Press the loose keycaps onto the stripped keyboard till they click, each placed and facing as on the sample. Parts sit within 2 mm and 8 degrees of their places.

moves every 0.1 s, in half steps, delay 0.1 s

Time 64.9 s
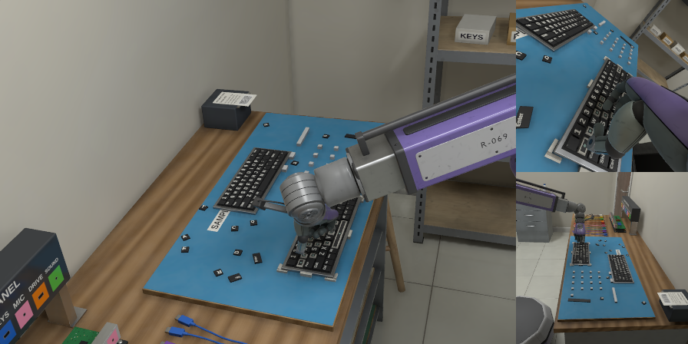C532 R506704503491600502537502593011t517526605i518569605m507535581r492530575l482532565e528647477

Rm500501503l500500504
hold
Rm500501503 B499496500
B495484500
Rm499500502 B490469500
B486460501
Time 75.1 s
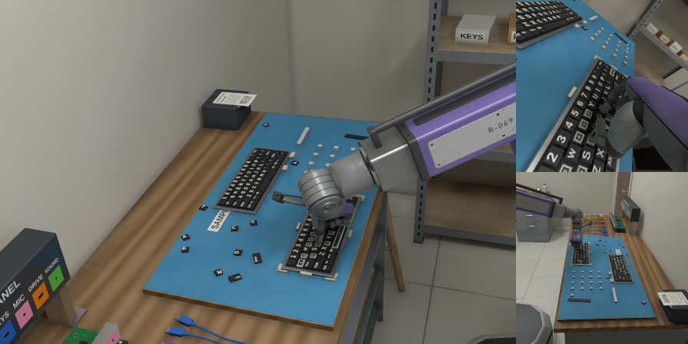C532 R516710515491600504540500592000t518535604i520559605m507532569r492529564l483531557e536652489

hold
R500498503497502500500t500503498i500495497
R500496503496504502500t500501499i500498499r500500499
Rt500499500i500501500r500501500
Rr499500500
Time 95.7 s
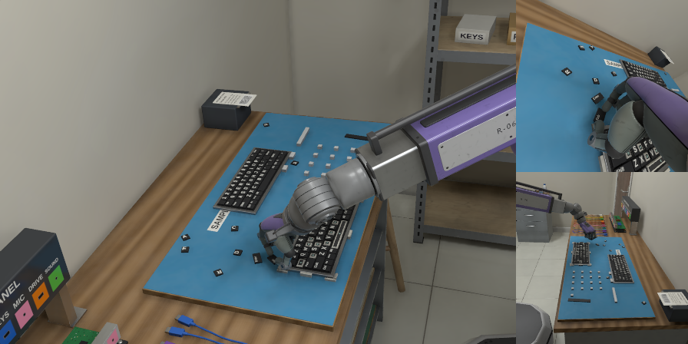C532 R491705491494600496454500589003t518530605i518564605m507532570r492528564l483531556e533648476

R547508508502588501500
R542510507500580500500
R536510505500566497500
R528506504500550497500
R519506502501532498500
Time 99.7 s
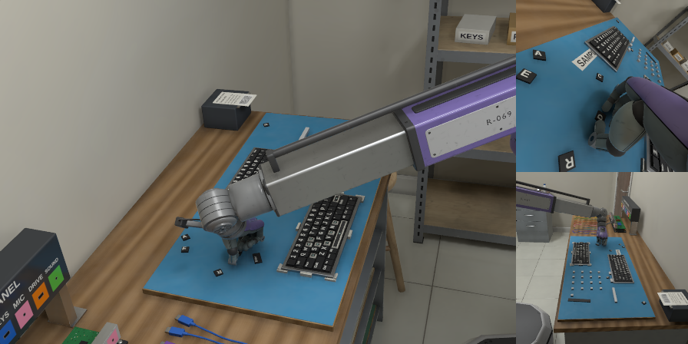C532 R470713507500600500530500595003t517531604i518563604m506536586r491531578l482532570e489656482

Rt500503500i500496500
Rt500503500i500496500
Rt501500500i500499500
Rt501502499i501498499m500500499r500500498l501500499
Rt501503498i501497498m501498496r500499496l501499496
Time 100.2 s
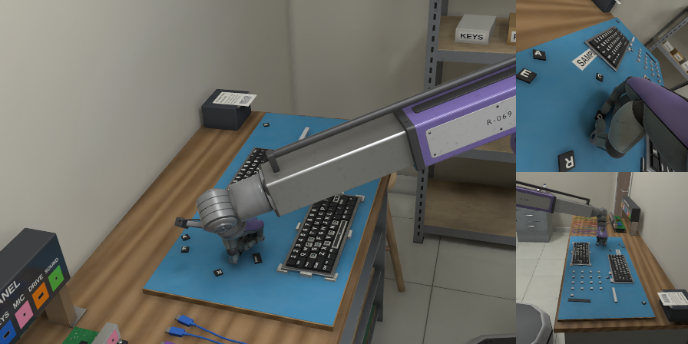C532 R470713506500600500530500595000t517533604i519559604m506536586r491531578l482532570e489656482

R502492501t500504498i501496498l502499496
R502486501t499504498i500496498m500498496r500499496l502499496
R502476501t499505498i500494498m500498496r500499496l501500496
R502472501i501494497m500499496r500499496l501499496
R502478501t500504497m500499496r500499496l501499496
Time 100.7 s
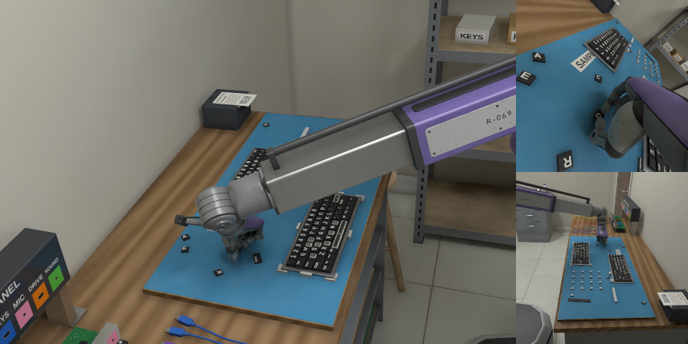C532 R470711506500600500530500595000t518535605i519559604m507533581r491530574l483531565e489654482

Rm500499496r500499496l501500496
Rm500499496r500499496l501500497
Rm500499496r500499496l500500498
Rm500499496r500500496l500500498
R512492501
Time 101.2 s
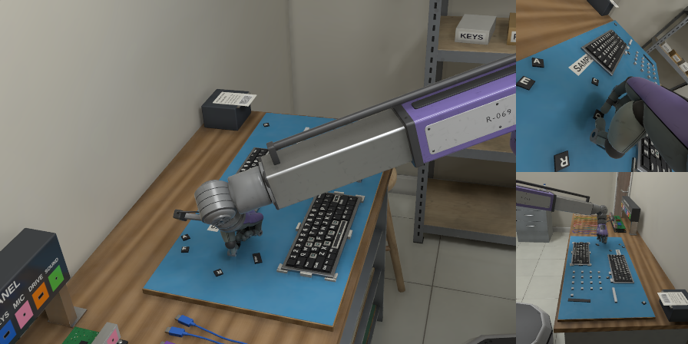C532 R470708506500600500530500595000t518535605i519559604m507532574r492528568l484530558e489652482

R532482502500502503500m500500497r500500496l500501499
R562478502
R593484501501504506500
R618492501502506507500m500501499r500500498
R631498500504508508500
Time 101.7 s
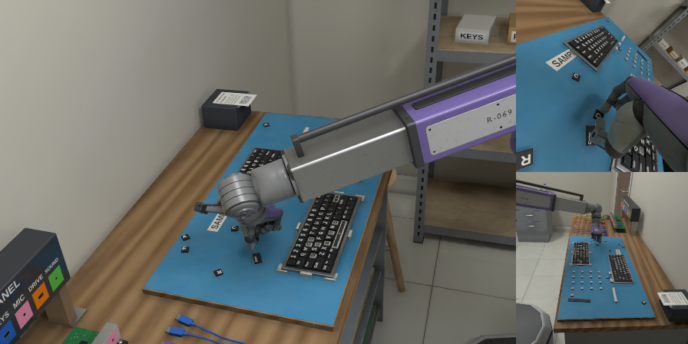C532 R483705506497600501532500595000t518535605i519559604m507532571r492528565l483531556e500649482

R626502501502508507500
R613506501504506505500
R590510501502506504500
R567512501
R542512502
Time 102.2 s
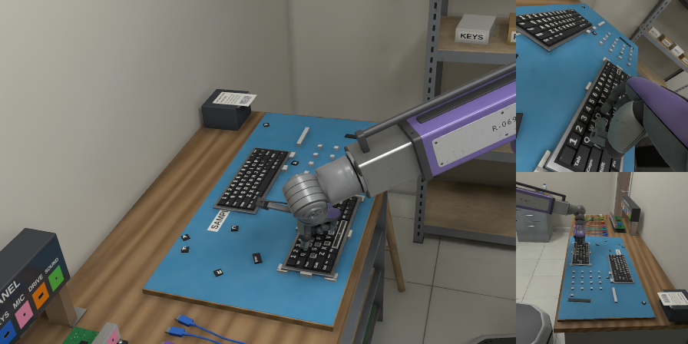C532 R510707506491600503537500593000t518535605i519559604m507532570r492528564l483531556e529649482

R520512500500502500500
R506512502
R502508501
R500506503
hold
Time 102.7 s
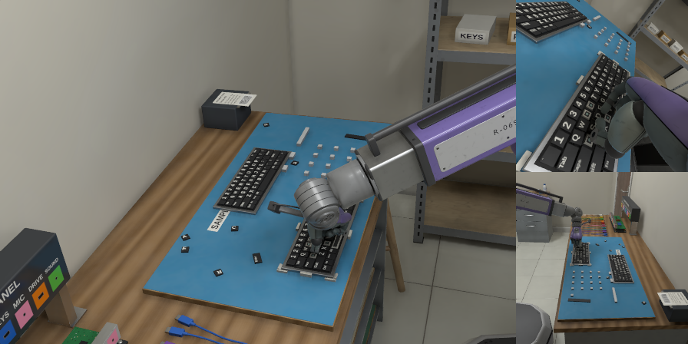C532 R513709506491600504538500592000t518535605i519559604m507532570r492528564l483531556e534651482

hold
hold
R500498500497502500500t500503498i501496498
Rt500501500i500499500r500500499
R502498501497502500500t500499500i500501500r500501500l501500500
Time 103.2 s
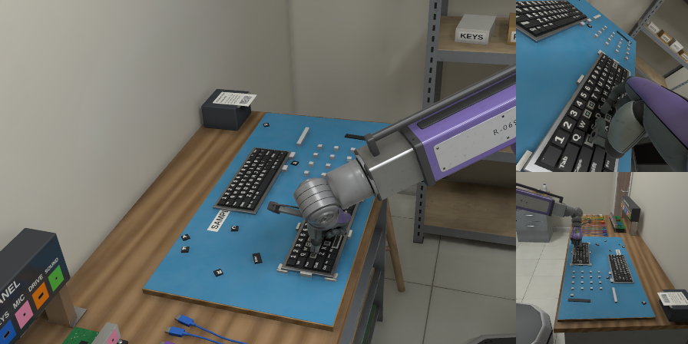C532 R513710506491600503539501592000t518535605i519559604m507532570r492528564l483531556e534652483

Rr499500500l500500499
R502494501t500498500i500502500r500500499l499500500
R498490503500498500500t500496500i499505501m500501507r500500503l499500504
R482482504500486500500t500493500i499507501m500502509r500501506l500499507
R461474505500470500500t499493500i498508501m500502509l500500508
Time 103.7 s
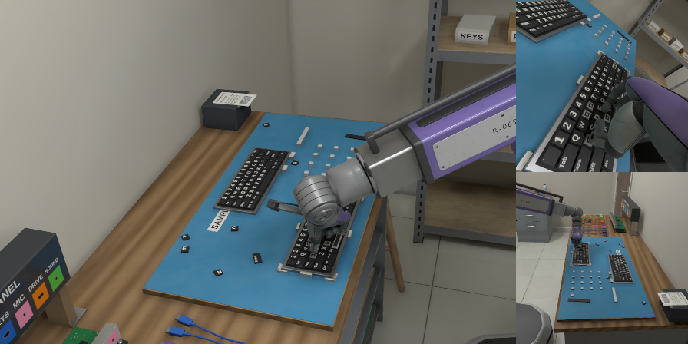C532 R513709506491600502538502592001t518531605i519563605m507533574r492529566l482531558e534651483

R433478509498448499500i499505500m500503508l500501509
R410488511500430497500m499502507r500501503
R391496514501416496500r500501503l500501506
R383498513502410497500t500500499r500501503
R382498512501410498500m500501502r499501503
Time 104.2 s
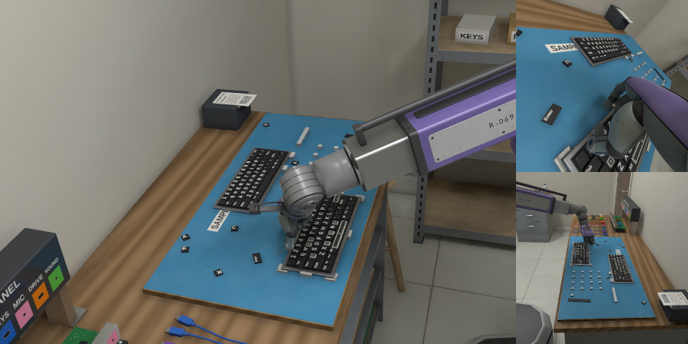C532 R493705508495600498487502599012t517525605i518569605m506536585r492531574l481531568e528648485

R385498512503410500500r499501503l501501502
R382498512503410500500
R383498513503410500500
R383498513502410501500
R383498513503410502500
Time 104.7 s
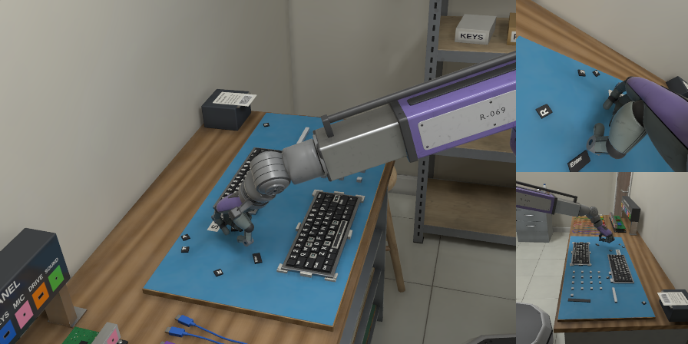C532 R465705511500600498423502564012t517526604i518569605m506536586r491532578l481532571e515648497

R395500512502418504500
R410504511502430504500
R430508509500446503500
R449508506500460503500
R473506502500478503500
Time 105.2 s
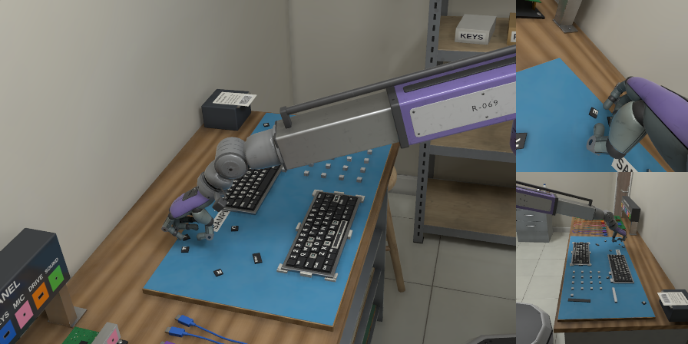C532 R443707513501600500401501510012t517526604i518569605m506536586r491532578l482532571e496650512

R492502501
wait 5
R503498500
hold
hold
hold
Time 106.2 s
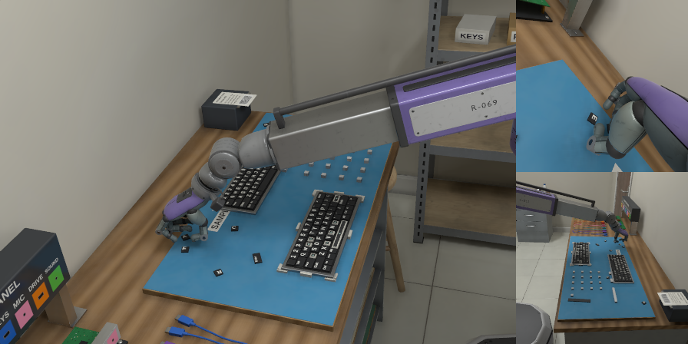C532 R440707513500600500400500504012t517526604i518569605m506536586r491532578l482532571e493651514

R500512497t500503500i500496499
R501526496t500505500i500495499
R501530496
R501522498i500496500
Rt500502500i500496500
R502502501t500502500i500496499
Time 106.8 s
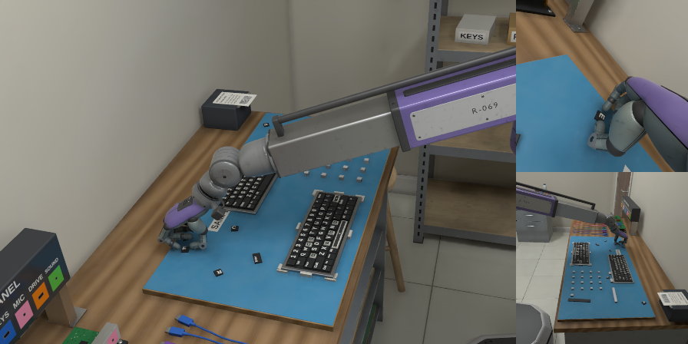C532 R440713512500600500400500504005t517530604i518565605m506536586r491532578l482532571e493655513

Rt501503500i501495499
Rt501503500i501496499
Rt500503500i500496499
Rt500500499i500499500
Rt500502498i500498499m500499498r500499497l501500498
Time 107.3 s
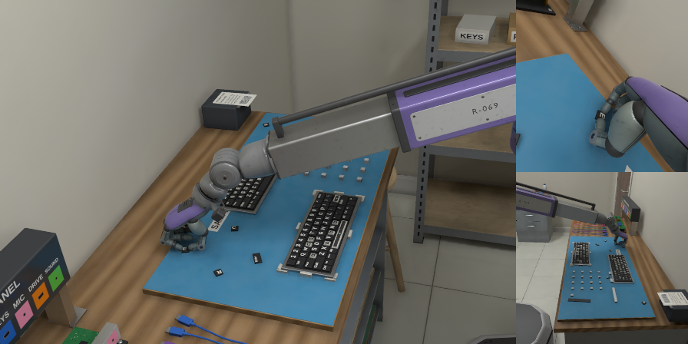C532 R440713512500600500400499504000t518533604i519559603m506537586r491532578l482532571e492656513

Rt500503498i500497499m500498496r500499496l502499496
R503492500t500504499m500498496r500499496
R502484501t500504498i501495498m500498496r500499496l502500496
R502476501t500505497i501494497m500498496r500499496l502500496
R502472501m500499496r500499496l501500496
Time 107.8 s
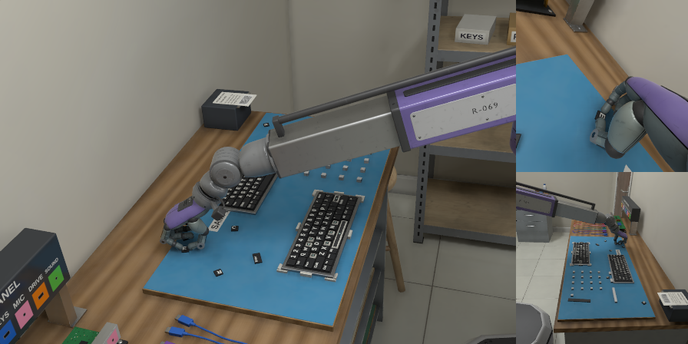C532 R440712512500600500400500504000t518535604i519559604m506534582r491531574l482531566e493655513

R502478501m500499496r500499496l501499496
Rm501499496r500499496l501500496
Rm501499496r500499496l501500496
Rm500499496r500499496
Rm500499496r500500496l500500498
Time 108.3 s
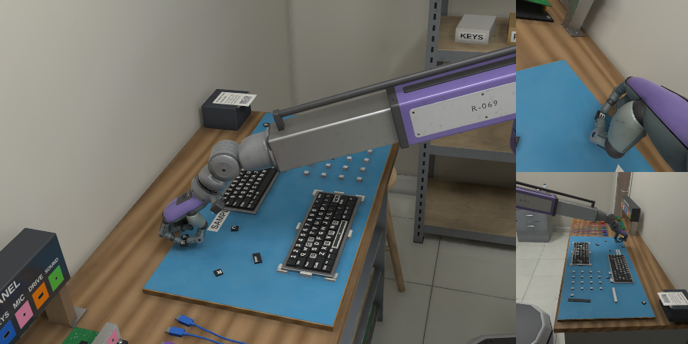C532 R440708513500600500400500504000t518535604i519559604m507533575r492529568l483531559e493652513

R513492500498494499500
R530480498498484499500m500500497r500500497
R558478497497470500500
R589484496497454500500
R613494494496442499500
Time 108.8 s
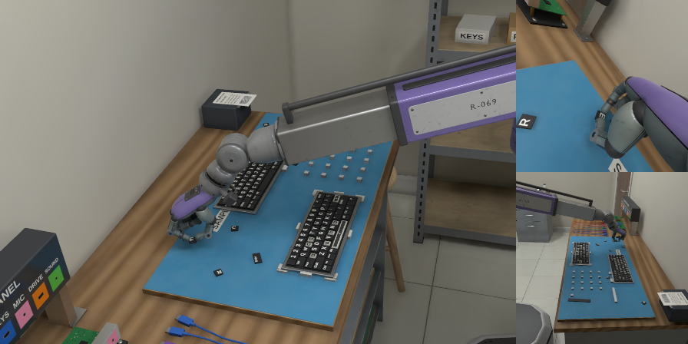C532 R447706512500600499400500490000t518535604i519559604m507532571r492529565l483531557e497649516

R623498494494434498500
R629498494492432497500
R630498492494430495500
R630498492495430496500
R630498492495430496500
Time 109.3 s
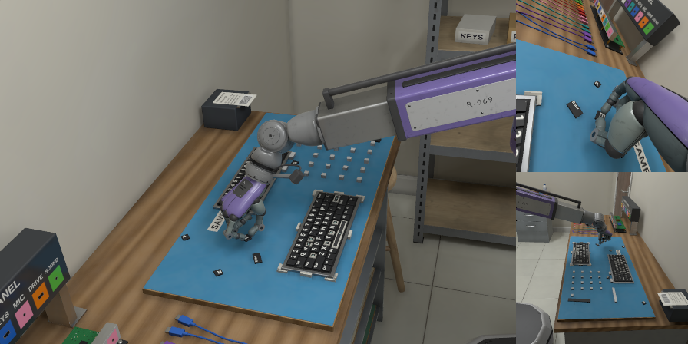C532 R477705510503600496420500440000t518535604i519559604m507532571r492528565l483531557e518648526

R622502493495434494500
R606506494496442492500
R586510493498454493500
R566512496498464496500
R544514499498476496500
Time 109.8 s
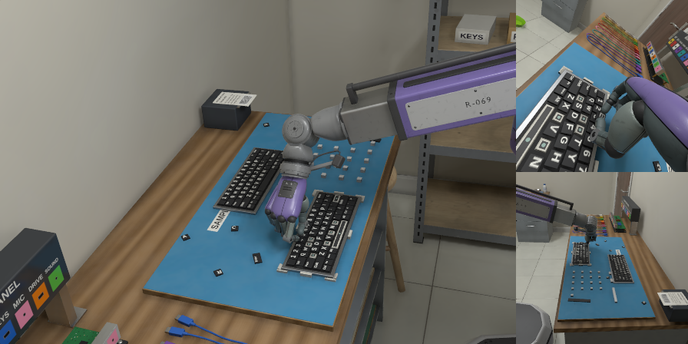C532 R503706508507600496457500410000t518535604i519559604m507532571r492529565l483531557e531649530

R520514500
R506512502
R502508501
R502504501
hold
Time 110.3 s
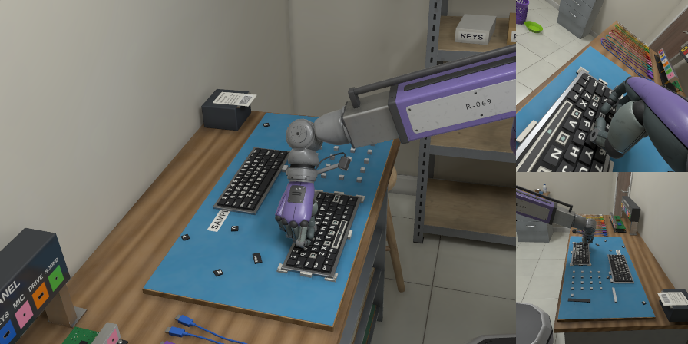C532 R507709508509600496463500407000t518535604i519559604m507532571r492529565l483531557e532652531

hold
hold
R500498500503500500500t500502499i501497499
Rt501500500i500499500r500500501
R500498500503500500500t500499500i500501500r500500501
Rr500500499
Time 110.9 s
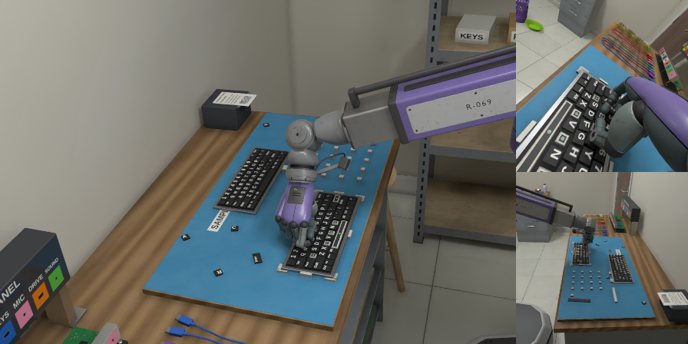C532 R507710508509600498463501407000t518535605i519559604m507532571r492528565l483531557e532652530

R502496501t500498500i500502500r500500499
R498492503t500496500i499505501m500502505r500500503l499501504
R482480507500506500500t500493501i499508501m500502511r500500506l500500505
R461472511502512501500t499494500i499508501m499502511r499502509l500501510
R428478518500522503500m499502508l500500506
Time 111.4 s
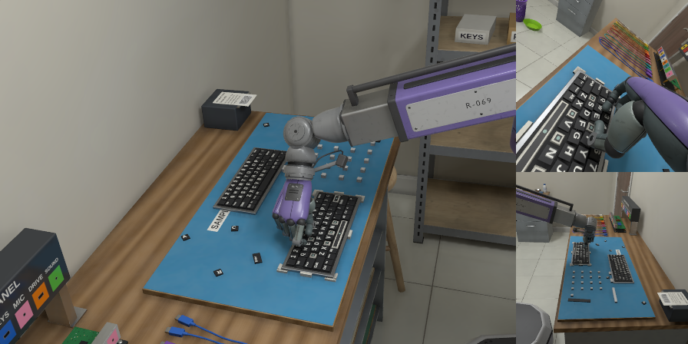C532 R505707508509600498461502408006t518529605i518566605m507534578r492528570l482531561e531650530

R400488524502530504500t499498499m499502506r500502505l499502505
R381496529501536506500m500501503r500501503l500501502
R373498530502540507500m500501503l500501504
R369500532502542507500r500501502l500500504
R369498532504542505500l500500502
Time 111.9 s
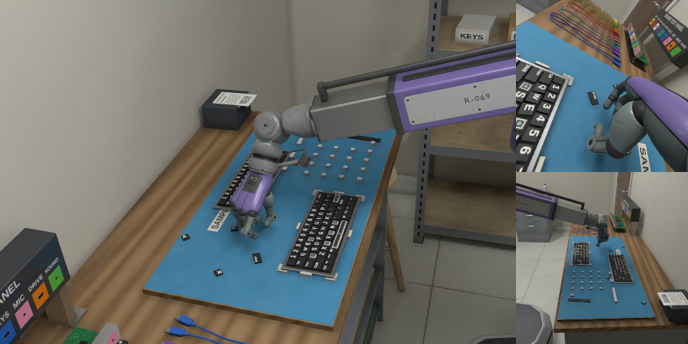C532 R479705514506600497438501422012t517526604i518570606m506536586r491531577l482532569e516648534

R370498531504540505500l500500501
R373500530505540506500
R384502526504536508500
R400504524504532505500
R425506518504524505500
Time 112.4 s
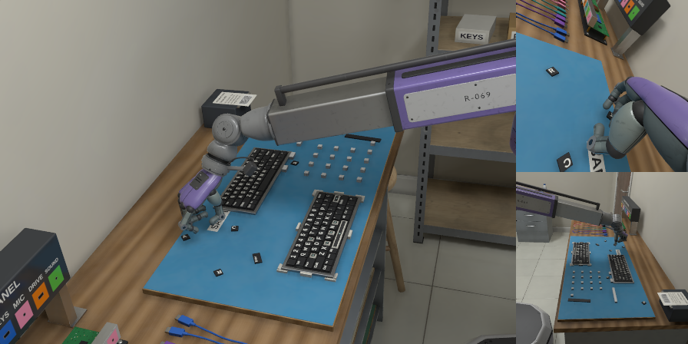C532 R448706521502600498416501445012t517526604i518570606m506536586r492532578l482532570e494649535

R446508514502518504500
R472506506
R490502503502504501500
hold
hold
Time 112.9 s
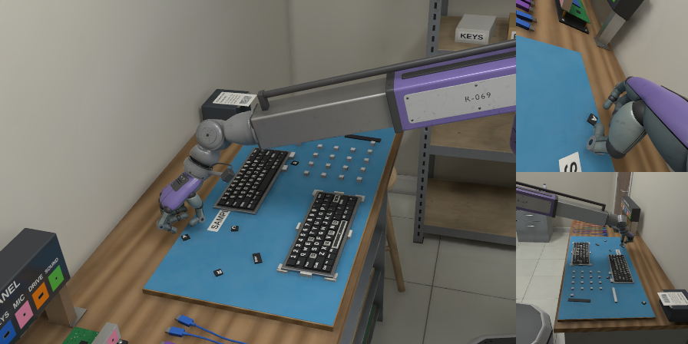C532 R439707524501600500411500454012t517526604i518570606m506536586r492532578l482532570e485651535

R504514498t500502500i500498500
R505528496t500505500i500495499
R504530498i500495499
R503522500i500495499
R503512500i501495499
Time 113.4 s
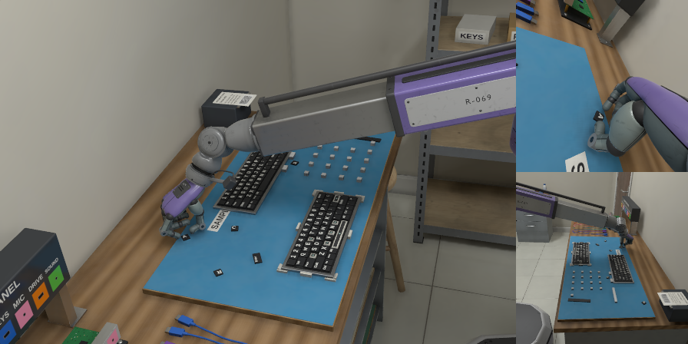C532 R439712523500600500411500454006t517530604i518566605m506536586r492532578l482532570e486655535

Rt501501500i501495499
Rt501502500i501496500
Rt500503500i500496500
R502498501t500504500i500496500
Rt500501500i499500500
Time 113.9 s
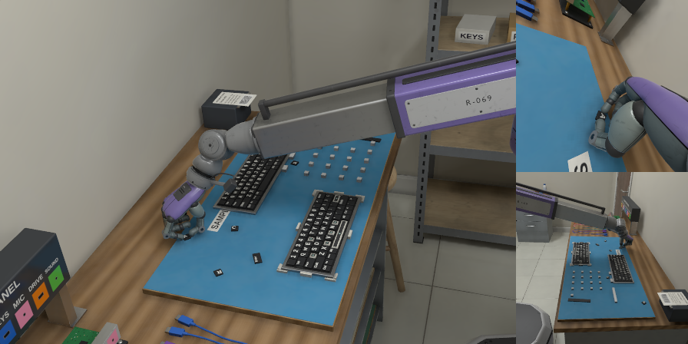C532 R439713523500600500411500454000t518533604i519559604m506536586r492532578l482532570e486656534

Rt500501499i500498499m500500499r500499498
Rt501503498i501497498m500499496r500499496l501499497
R502492501m500498496l502499496
R502484501t500504498i501496498m500498496r500499496
R502476501t500505497i501494497m500498496r500499496l502500496
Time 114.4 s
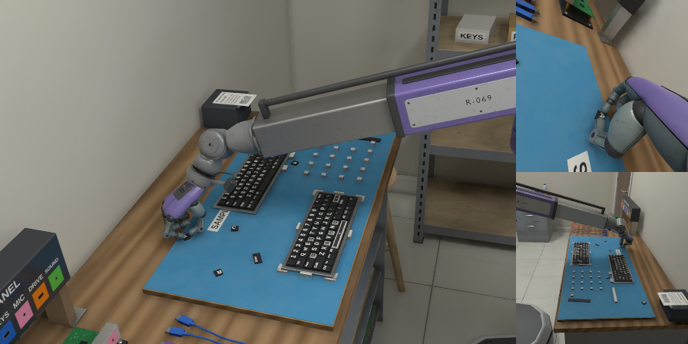C532 R439712523500600500411500454000t519534604i519559604m506535583r492531575l483531567e486656535

R502472501m500499496r500499496l501499496
R503478500m501499496r500499496l501499496
Rt499504497m501499496r500499496l501499496
Rm500499496r500499496
Rm500499496r500499496l500500498
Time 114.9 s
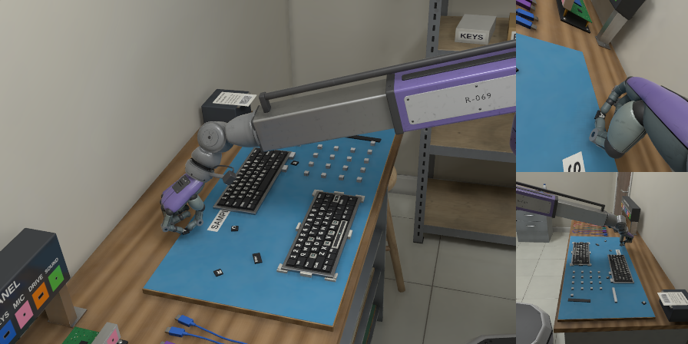C532 R439708523500600500411500454000t518535605i519559604m507533577r492529570l484530561e486652535

Rm500499496r500499496l500501498
R512492497500498500500
R530480490499492502500i501494498m500500497r500500496l500501499
R562476479497482500500
R592484470497472498500
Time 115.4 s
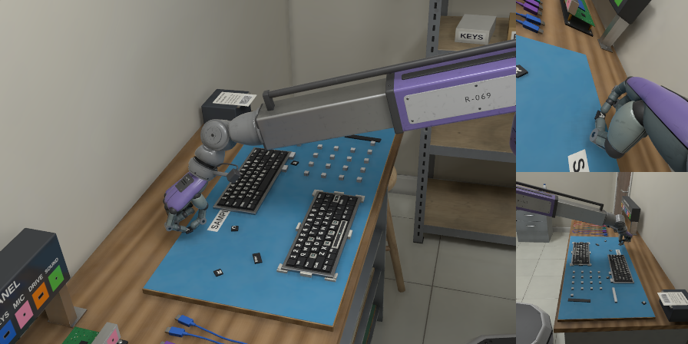C532 R443706522500600500413500451000t518535605i519559604m507532572r492528565l483531557e488651534

R616494461495466496500
R628498455495460496500
R634498454495460496500
R635500453496458495500
R635500453496458495500
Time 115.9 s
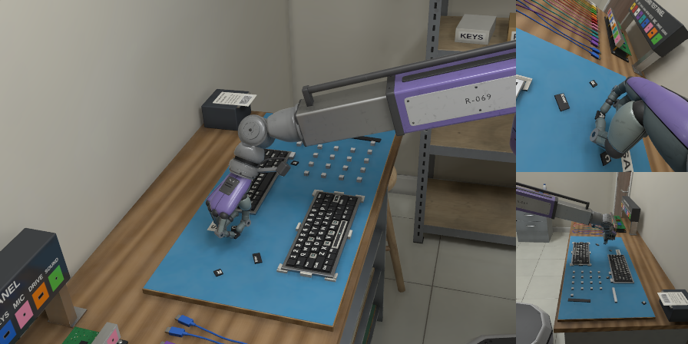C532 R471705512502600497431500428000t518535605i519559605m507532571r492528565l483531557e508649531

R635500453495458494500
R628502455495460494500
R613506461498466493500
R590510469499472494500
R568512477498480496500
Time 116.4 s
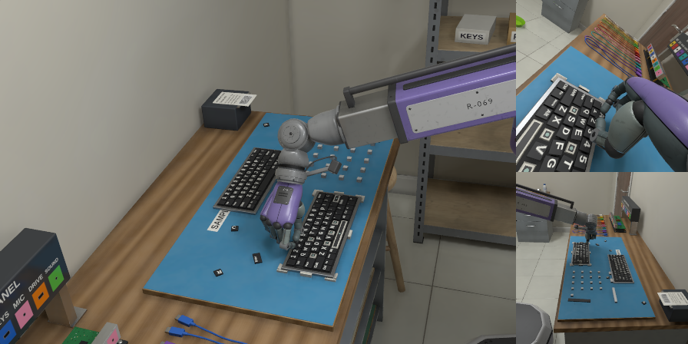C532 R501706501507600497457500410000t518535605i519559605m507532571r492528565l483531557e528648525

R544514486498486496500
R521514493
R506512499
R502510501
hold
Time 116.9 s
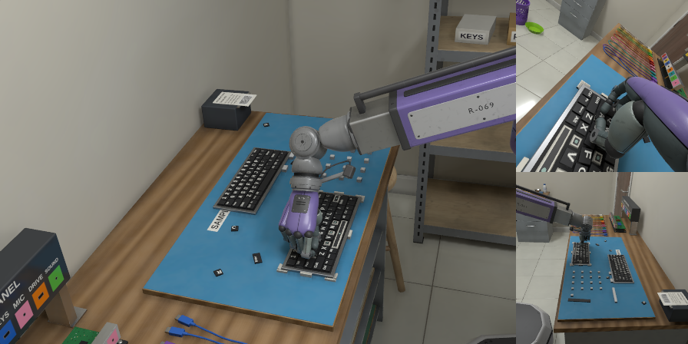C532 R509709498509600497464500407000t518535605i519559605m507532571r492528565l483531557e534651523

hold
hold
R500498500t500503498i500495497m500500499
R500498500503500500500t500501499i500498499r500500499
Rt500499500i500501500m500500501r500501500
Rm500500501r499500500
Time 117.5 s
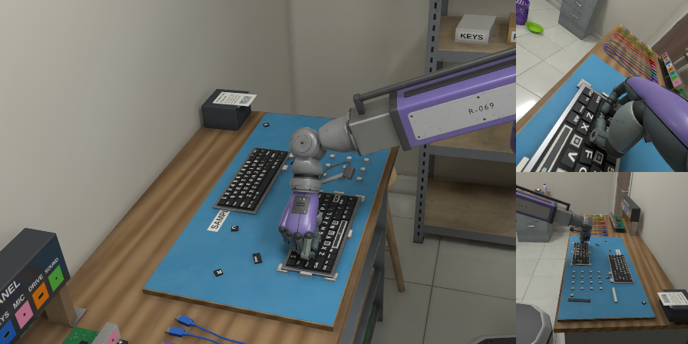C532 R509710498509600497464501407000t518535605i519559605m507532570r492528565l483531557e534651523

R502496501t500498500i500501500r500499500
R502490501t500497500i500504501m500501505r500500503l500500503
R502476501t500494500i499506500m500502509l500500504
R502464501t499493501i498508500m500502509r499503507l500501509
R502470501t499495500m499503509r499502506l500500505
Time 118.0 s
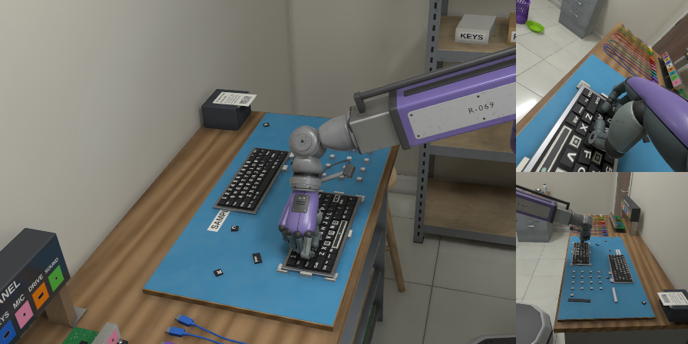C532 R509708498509600498464501407002t518531604i519563606m507533576r492528568l483531559e534650523

Rm499502507r499502505l500500506
Rt500500499m500501503r500501503l500500505
Rm500501503r500501503
Rr500500502
Rr500500502l500501502
